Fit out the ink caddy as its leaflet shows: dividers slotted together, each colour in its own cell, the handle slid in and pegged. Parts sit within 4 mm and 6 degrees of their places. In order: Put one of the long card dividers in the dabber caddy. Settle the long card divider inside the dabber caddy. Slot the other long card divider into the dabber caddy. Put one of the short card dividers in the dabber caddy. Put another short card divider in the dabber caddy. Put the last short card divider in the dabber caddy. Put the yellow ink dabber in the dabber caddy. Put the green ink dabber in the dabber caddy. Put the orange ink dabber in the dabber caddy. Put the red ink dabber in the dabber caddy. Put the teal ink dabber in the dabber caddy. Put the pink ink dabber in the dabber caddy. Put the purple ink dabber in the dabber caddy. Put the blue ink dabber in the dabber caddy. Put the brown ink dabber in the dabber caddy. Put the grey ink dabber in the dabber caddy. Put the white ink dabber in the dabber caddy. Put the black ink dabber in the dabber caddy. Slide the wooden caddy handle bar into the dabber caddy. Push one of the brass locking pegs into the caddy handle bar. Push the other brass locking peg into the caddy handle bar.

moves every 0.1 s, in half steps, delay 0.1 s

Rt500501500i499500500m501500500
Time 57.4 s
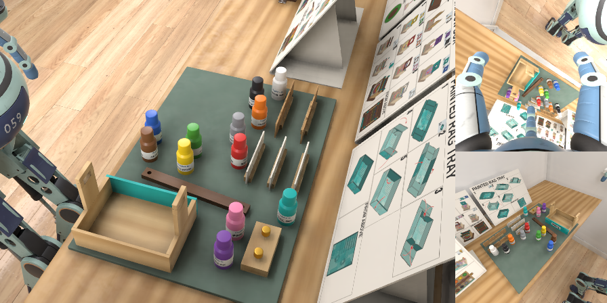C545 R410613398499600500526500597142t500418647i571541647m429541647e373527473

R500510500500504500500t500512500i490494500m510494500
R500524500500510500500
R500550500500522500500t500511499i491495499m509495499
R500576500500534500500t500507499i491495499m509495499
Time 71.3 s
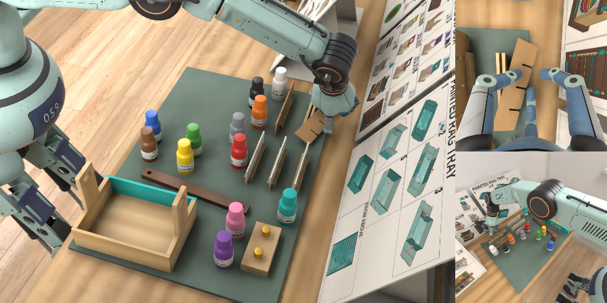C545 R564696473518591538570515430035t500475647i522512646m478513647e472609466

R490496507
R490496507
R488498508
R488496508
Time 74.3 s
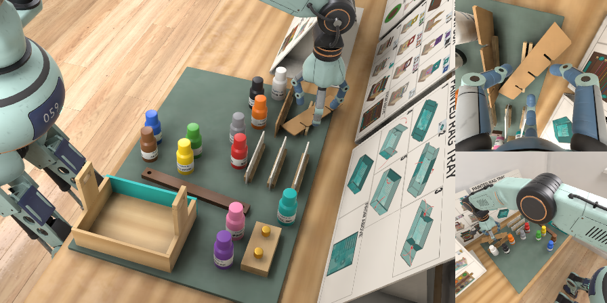C545 R555693475500600499576500434071t500456647i538522646m462522647e473604479

R503514500500512500500
hold
hold
hold
hold
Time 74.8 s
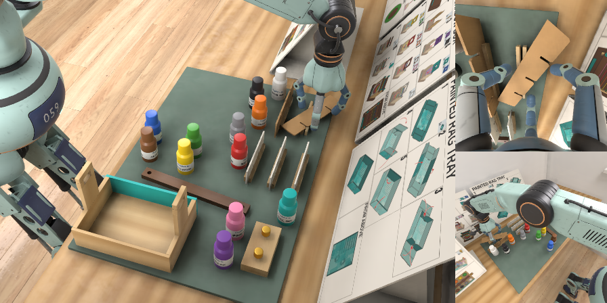C545 R556695475500600500570500429072t500456647i538522646m462522647e473606479

R500504500
R500506500
R500508500
R500508500
R500506500
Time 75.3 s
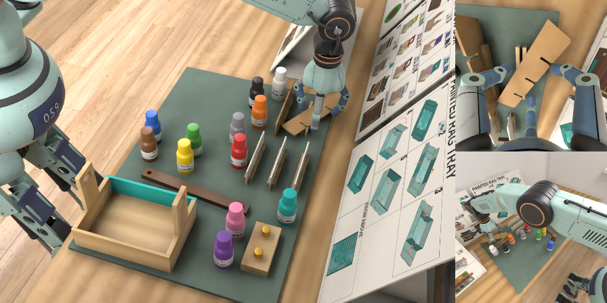C545 R556696475500600500571500429072t500456647i538522646m462522647e474607479

R500504500
hold
hold
hold
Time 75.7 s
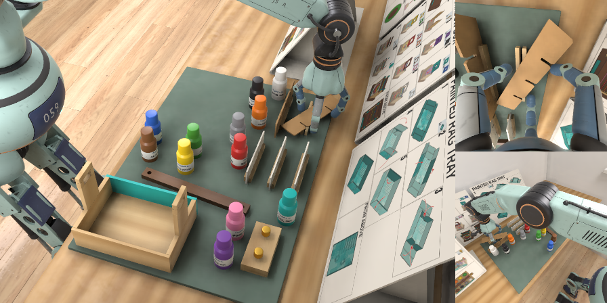C545 R556697475500600500571500429072t500456647i538522646m462522647e474607479

Rt500511500i491495500m509495500
Rt500504499i496497499m505497499
Rt500504500i497498500m503498500
Rt500504500i496497500m504497500
Rt500504500i497498500m503498500
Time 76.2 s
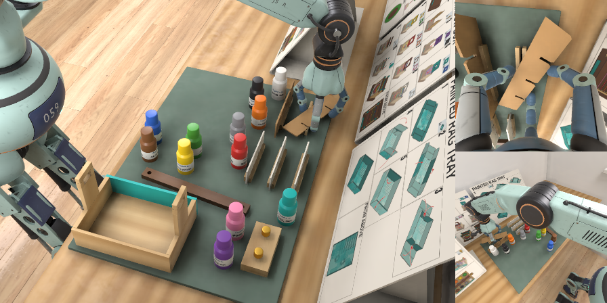C545 R556697475500600500571500429060t500462647i533519646m467519647e474607479

Rt500507498i493496498m508496498
Rt500506498m506496498
Rt500507498i493495498m507495498
Ri495495499m503496499
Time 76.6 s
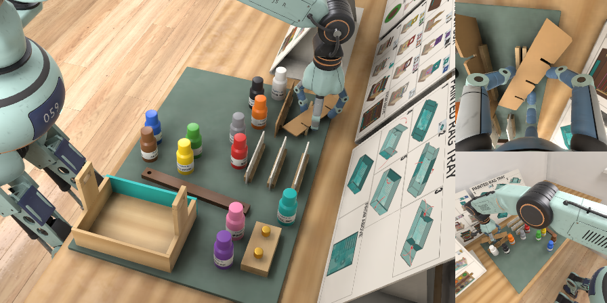C545 R556697475500600500571500429053t500464646i529519645m472518646e474607479

Rt500507499
Ri497495500
R500498500
R500496500
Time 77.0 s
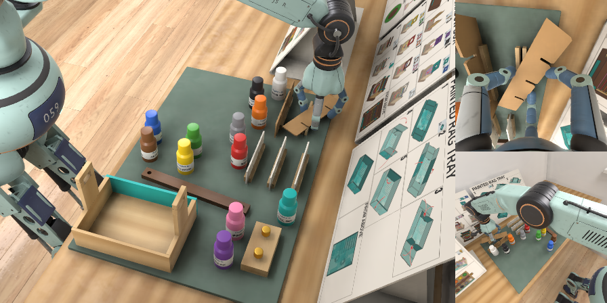C545 R556697475500600500571500429053t500464647i529518646m472517646e474607479

R500492500i497494498m502496499
R500492500
R500488500
R500484500m501495500
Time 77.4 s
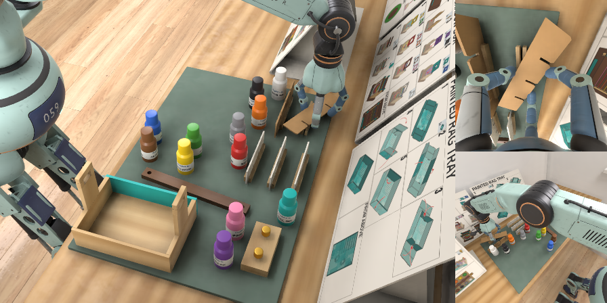C545 R556695475500600500571500429053t500464647i529517646m472517646e473606479

R500482500
R500482500
R500484500
Ri498494499
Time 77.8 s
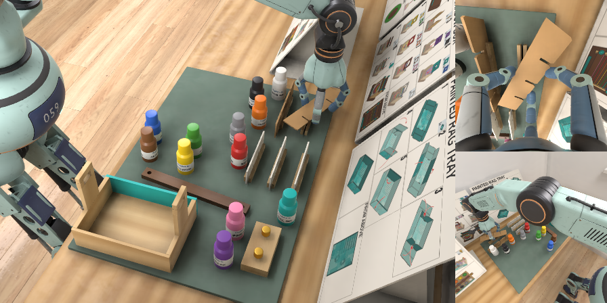C545 R556692475500600500571500429053t500464647i529517646m471517646e473604479

hold
hold
hold
hold
R500484500
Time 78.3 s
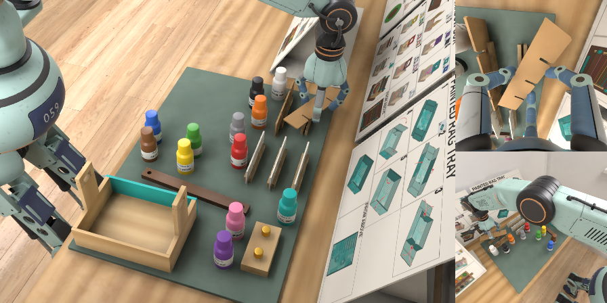C545 R556691475500600500571500429053t500464647i529517646m471517646e473603479

R499466501500504500500
R490440504500516500500
R474424508501528501500
R449432515501536501500
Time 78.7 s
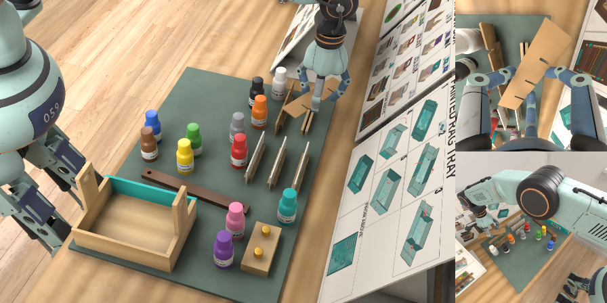C545 R553679475500600500562500422053t500464647i529517646m471517646e470592479

R423452523501540501500
R408474528500538500500
R404492529501534501500
R410504527500532503500
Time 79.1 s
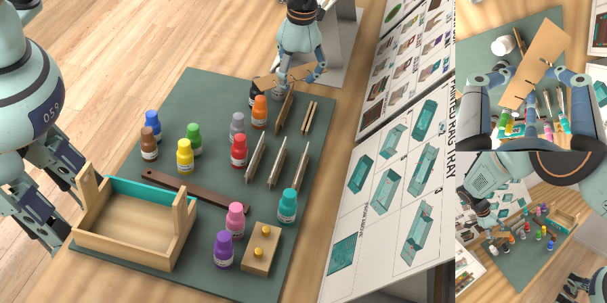C545 R535673481500600500538500407053t500464647i529517646m471517646e459568481

R420510526500530503500
R449518515500520503500
R479524506501508501500
R496516501501502501500
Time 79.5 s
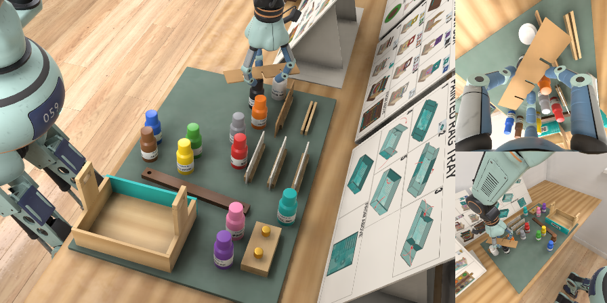C545 R523677485500600500523500403053t500464647i529517646m471517646e454562482

R500506500
hold
hold
hold
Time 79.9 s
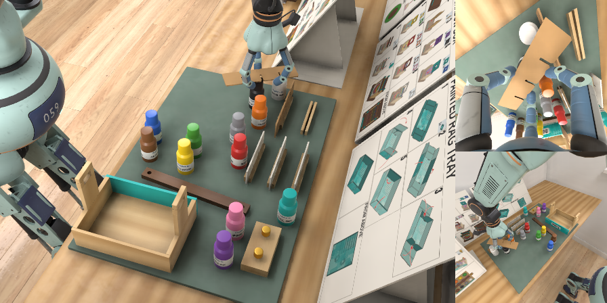C545 R523677485499600501523501403053t500464647i529517646m471517646e454562482

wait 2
R500504500
R500508500497502500500
R500508500
R500508500
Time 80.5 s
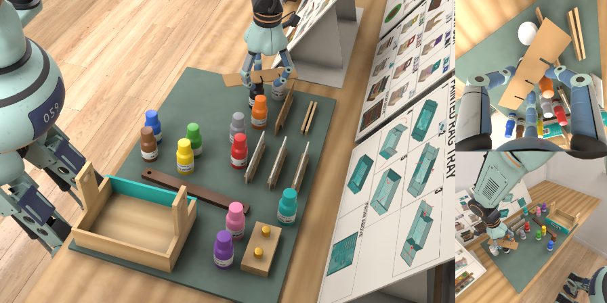C545 R523679485499600499522499402053t500464647i529517646m471517646e455563482

R500506500i498495499m500495499
hold
hold
hold
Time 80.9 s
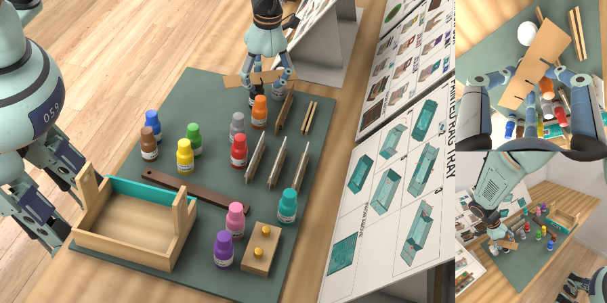C545 R523679485499600499522499402053t500464647i529517646m471516646e455563483

R500502500
hold
R500504500
R500504500
R500504500
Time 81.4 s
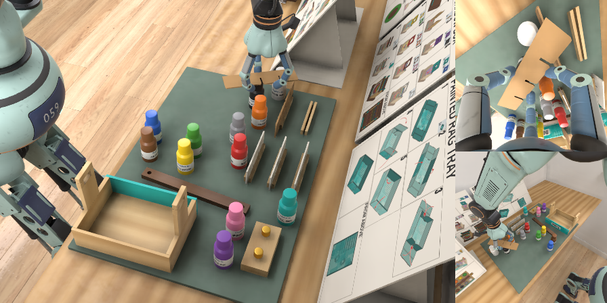C545 R523680485499600499522499402053t500464647i529517646m471516646e455564483

R500504500
R500504500
R500500500
R500498500
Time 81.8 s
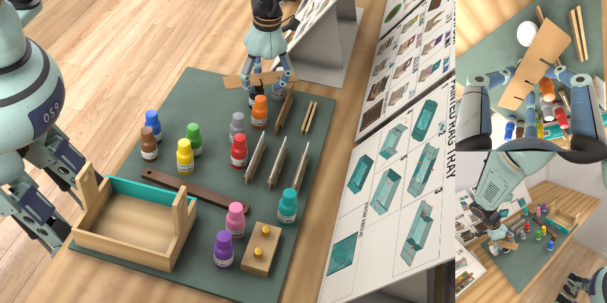C545 R523681485499600499522499402052t500464647i529517646m470516646e456564482

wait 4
Rt500505499i499497500m501498500
Rt500501500i500499500m500499500
Rt500498500i501501500m499501500
Rt500496500i503502500m497501500
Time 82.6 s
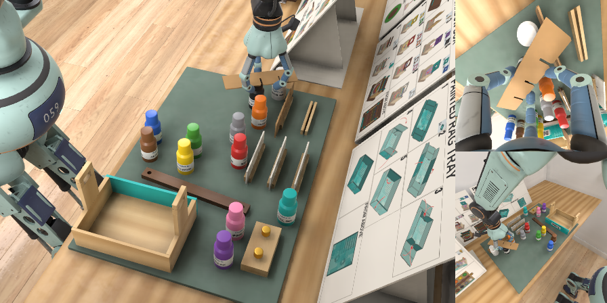C545 R523680485499600499522499402053t500464647i529517646m470516646e456564482

Rt500494500i506503500m493503500
Rt500493499i508504500m492505500
Rt500496499m494504500
Rt500498500
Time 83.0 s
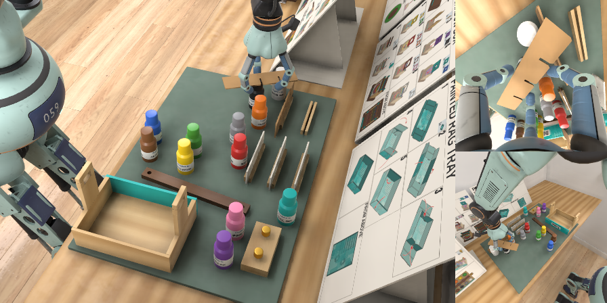C545 R523680485499600499522499402067t500457647i535520646m464520646e456564482

R500496500
R500486500
R500474500i501500501
R500464500
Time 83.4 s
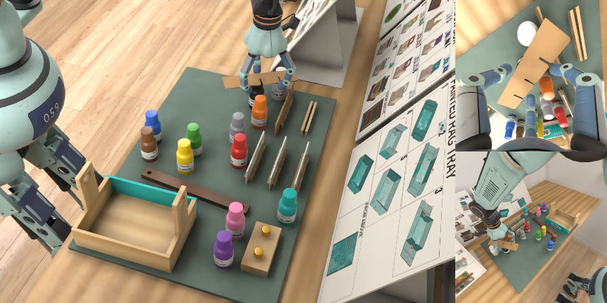C545 R523678485499600499522499402071t500456647i537522646m462521646e454562482

R500458500
R500462500m500501500
R499472501
R500486500
